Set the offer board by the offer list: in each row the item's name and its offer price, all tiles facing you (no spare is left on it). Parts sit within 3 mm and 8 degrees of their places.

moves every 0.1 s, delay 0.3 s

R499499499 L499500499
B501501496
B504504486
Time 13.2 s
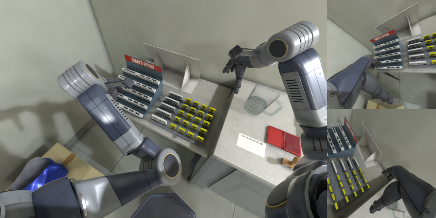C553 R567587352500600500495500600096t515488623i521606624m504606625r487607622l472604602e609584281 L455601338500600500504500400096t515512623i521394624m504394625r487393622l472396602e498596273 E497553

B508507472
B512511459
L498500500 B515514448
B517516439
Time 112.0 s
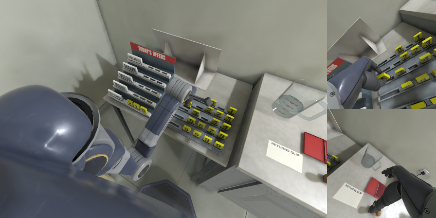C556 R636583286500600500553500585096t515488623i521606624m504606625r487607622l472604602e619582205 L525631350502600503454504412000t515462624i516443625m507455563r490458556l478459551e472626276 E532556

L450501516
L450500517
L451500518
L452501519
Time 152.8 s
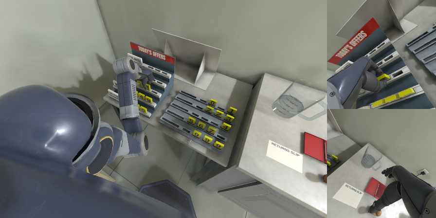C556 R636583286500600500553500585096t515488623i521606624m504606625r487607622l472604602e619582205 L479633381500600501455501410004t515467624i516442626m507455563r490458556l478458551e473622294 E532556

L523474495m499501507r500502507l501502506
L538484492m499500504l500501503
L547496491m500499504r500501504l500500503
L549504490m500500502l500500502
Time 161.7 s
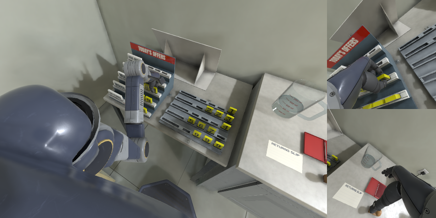C556 R636583286500600500553500585096t515488623i521606624m504606625r487607622l472604602e619582205 L488633376498600499456498410005t515468624i516442625m507455563r490457556l478458551e474623291 E532556

L542488486i500498500m500500505
L549500484501500499500r500500503l500500502e512501489
L551507484m500500502r500500502l501500502
L551511483m499500502r500500502
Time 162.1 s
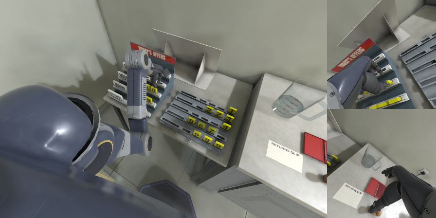C556 R636583286500600500553500585096t515488623i521606624m504606625r487607622l472604602e619582205 L497622373499600499456499410009t515471624i515436625m507457568r490459562l478461555e478621293 E532556

L551511483501501499500m499500502l500500502
L551511484m500500502r500500501
L551511484m500500502r500500501l500500501
L551511483501500498500m500500502
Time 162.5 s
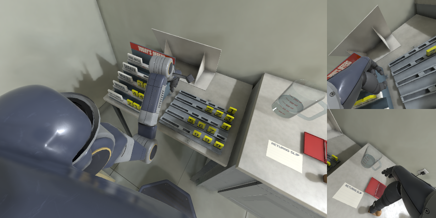C556 R636583286500600500553500585096t515488623i521606624m504606625r487607622l472604602e619582205 L519625366499600500456500410010t515471624i515435625m506457571r490459565l479461558e482622288 E532556

L550511483
L549513484
L547515485501501499500
L536522488
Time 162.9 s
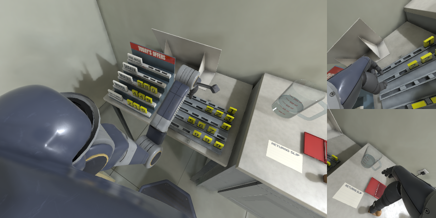C556 R636583286500600500553500585096t515488623i521606624m504606625r487607622l472604602e619582205 L542631359501600502456502410010t515471624i515435625m506457574r490459566l478461559e486621286 E532556

L524527492501500499500
L511528495
L503524497
L499518499
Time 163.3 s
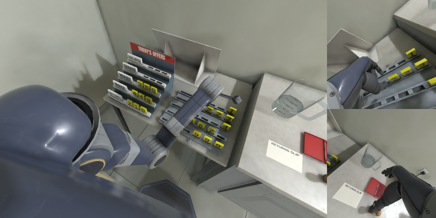C556 R636583286500600500553500585096t515488623i521606624m504606625r487607622l472604602e619582205 L561639354501600502455503411010t515471624i515435625m506457574r490459566l478461559e490620285 E532556

L499512500
hold
L498501500
hold
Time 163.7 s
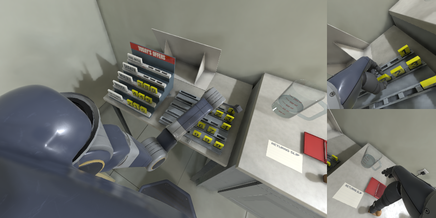C556 R636583286500600500553500585096t515488623i521606624m504606625r487607622l472604602e619582205 L563649352501600503455503411010t515471624i515435625m506457574r490459566l478461559e488621284 E532556

hold
hold
hold
Lt500496500i500504500
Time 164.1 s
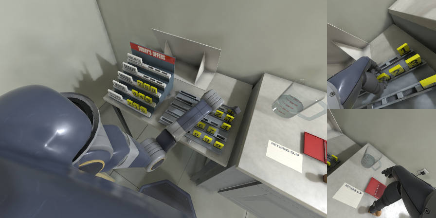C556 R636583286500600500553500585096t515488623i521606624m504606625r487607622l472604602e619582205 L563650353502600503455503411010t515471624i515435625m506457574r490459566l478461559e488621284 E532556

hold
Li500505500
Lt500497500i500505500
Lt500497500i500505500
Lt500497500i501505500
Lt500497500
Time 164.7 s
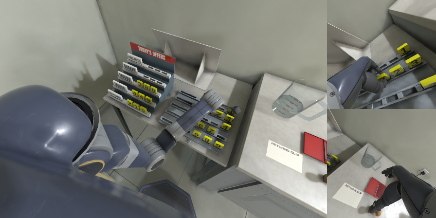C556 R636583286500600500553500585096t515488623i521606624m504606625r487607622l472604602e619582205 L563650353502600503455503411004t515467624i516440625m506457574r490459566l478461559e488621284 E532556

Li501504498
Lt501493498i501508497m500500498r500500498l500499499
Lt501489496i501511496m500500497r500500497l501500497
L499495500m500500497l501499497
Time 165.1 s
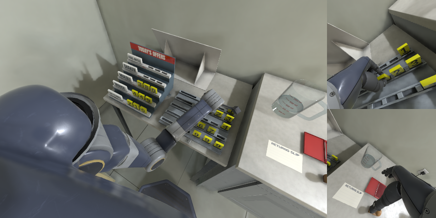C556 R636583286500600500553500585096t515488623i521606624m504606625r487607622l472604602e619582205 L563649353502600503455503411000t515465624i516443626m506457574r490459566l478461559e488621284 E532556

L499486500t501489496i502511496m500500497r500500497
L497476500m500500497r500500497l501499498
L495470501m500500497l500500498
L486468507m500500497r500500497l500500498
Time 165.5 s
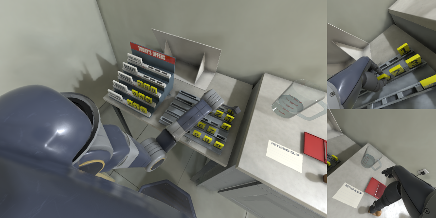C556 R636583286500600500553500585096t515488623i521606624m504606625r487607622l472604602e619582205 L563648353502600503455503411000t515464624i516444625m506456571r490459563l479460556e489621284 E532556

L473469514
L462475519m500500497r500499497l500499498
L456483522
L454488523m500500497l500499498
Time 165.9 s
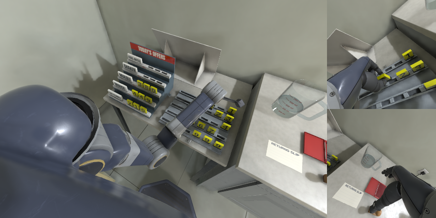C556 R636583286500600500553500585096t515488623i521606624m504606625r487607622l472604602e619582205 L559635355502600503455504411000t515464624i516444625m506456567r490460560l479460554e490619287 E532556

L454489523m500499498r499499498
L454489523
L454489523
L454489523
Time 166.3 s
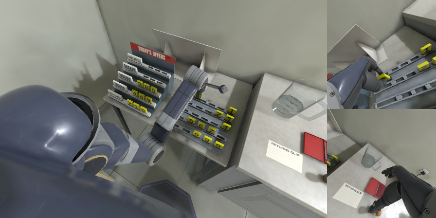C556 R636583286500600500553500585096t515488623i521606624m504606625r487607622l472604602e619582205 L541628365502600503455503411000t515464624i516444625m506456564r490459557l478459552e486620290 E532556

L454489523
L454489523
L454489524
L454489523
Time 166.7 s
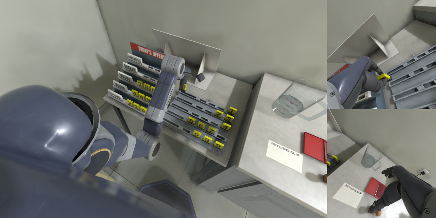C556 R636583286500600500553500585096t515488623i521606624m504606625r487607622l472604602e619582205 L521624375502600503455503411000t515464624i516444625m506455563r490458556l478459551e483619295 E532556

L454489523
L454489523e495488523
L454488523
L457492521
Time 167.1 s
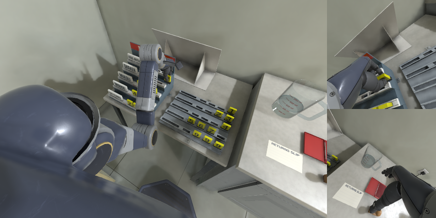C556 R636583286500600500553500585096t515488623i521606624m504606625r487607622l472604602e619582205 L501619385502600503455503411000t515464624i516444625m506455563r490458556l478459551e480616303 E532556

L462497519
L471504514
L481511509
L489514504
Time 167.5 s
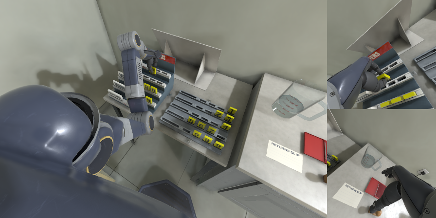C556 R636583286500600500553500585096t515488623i521606624m504606625r487607622l472604602e619582205 L483616395502600502455503411000t515464624i516444625m506455563r490458556l478459551e476611313 E532556

L495512501
L498508500
Lt502489497m500500499r500499500
L500500499
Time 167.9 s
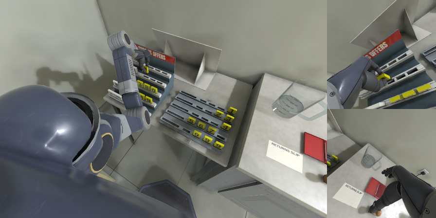C556 R636583286500600500553500585096t515488623i521606624m504606625r487607622l472604602e619582205 L475620399502600502455503411000t515464624i516444625m506455563r490458556l478459551e474611313 E532556

hold
hold
L500503499501499500500
L500507499501498500500
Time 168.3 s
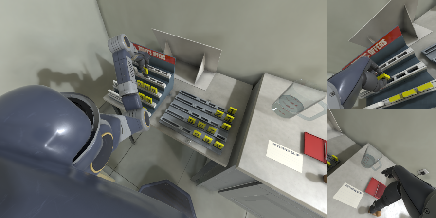C556 R636583286500600500553500585096t515488623i521606624m504606625r487607622l472604602e619582205 L475622399501600503455503411000t515464624i516444625m506455563r490457556l478459551e474611312 E532556

L499508498
L499507499
L499508499
L499509499
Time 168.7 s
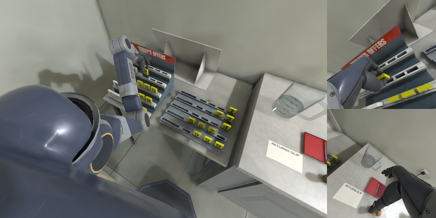C556 R636583286500600500553500585096t515488623i521606624m504606625r487607622l472604602e619582205 L475624399501600503456504410000t515464624i516444625m506455563r490457556l478459551e474613311 E532556

L500507499
L500504500
hold
L499500499
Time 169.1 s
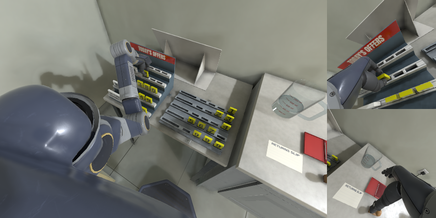C556 R636583286500600500553500585096t515488623i521606624m504606625r487607622l472604602e619582205 L475628399501600503457504410000t515464624i516444625m506455563r490457556l478459551e474614309 E532556

hold
hold
Lt501492497i501508497
L499499499t500497499i500503499
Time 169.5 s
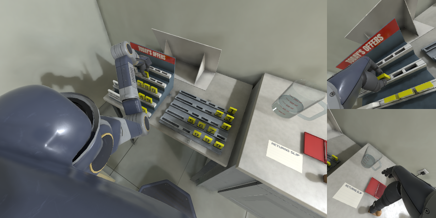C556 R636583286500600500553500585096t515488623i521606624m504606625r487607622l472604602e619582205 L475628399501600504457504410000t515464624i516444625m506455563r490457556l478459551e474614309 E532556

Lt500501500i500499500
L499497500t500502500i500498500
L499490500t500503500i500497500
L500482499t500504500i499496500
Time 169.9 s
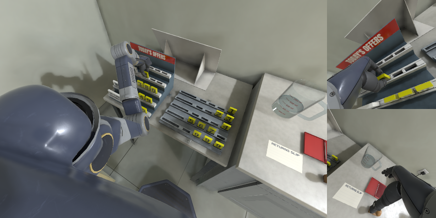C556 R636583286500600500553500585096t515488623i521606624m504606625r487607622l472604602e619582205 L475628399501600503457504410001t515465624i516443626m506455563r490457556l478459551e474614309 E532556

L503472496t500504500i499494500m500501505r500501502l500500503
L509468492m500501504r500502506l500501503
L523475483m500501508r500500505l501502506
L536487474r500500502
